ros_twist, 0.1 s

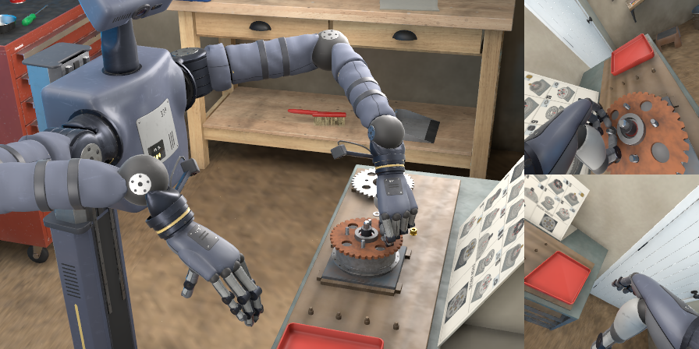R 468 -396 1106, 0 0 -100, 100 0 0, 96, tips 15 -12 123, 21 106 124, 4 106 125, -13 107 122, -28 104 102. L 588 86 944, 0 1 -100, -48 88 0, 5, tips 18 -33 106, 18 -62 107, 6 -43 66, -10 -40 59, -21 -40 53. Base. Camera 939 -1207 1826, -38 79 -48, 91 42 -4

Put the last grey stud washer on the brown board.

right_twist: {linear: {x: 0.000, y: 0.000, z: 0.000}, angular: {x: 0.00, y: 0.00, z: 0.00}}
right_gripper: {position: 0.096}
right_thumb: {thumb_x: 0.000, thumb_y: 0.000, thumb_z: 0.000}
right_index: {index_x: 0.000, index_y: 0.000, index_z: 0.000}
right_middle: {middle_x: 0.000, middle_y: 0.000, middle_z: 0.000}
right_ring: {ring_x: 0.000, ring_y: 0.000, ring_z: 0.000}
right_little: {little_x: 0.000, little_y: 0.000, little_z: 0.000}
left_twist: {linear: {x: -0.001, y: 0.000, z: 0.031}, angular: {x: 0.00, y: 0.00, z: 0.00}}
left_gripper: {position: 0.000}
left_thumb: {thumb_x: 0.000, thumb_y: 0.000, thumb_z: 0.000}
left_index: {index_x: 0.000, index_y: 0.000, index_z: 0.000}
left_middle: {middle_x: -0.001, middle_y: -0.010, middle_z: -0.004}
left_ring: {ring_x: 0.000, ring_y: 0.000, ring_z: 0.000}
left_little: {little_x: -0.002, little_y: -0.004, little_z: -0.010}
cmd_vel: {linear: {x: 0.000, y: 0.000}, angular: {z: 0.00}}
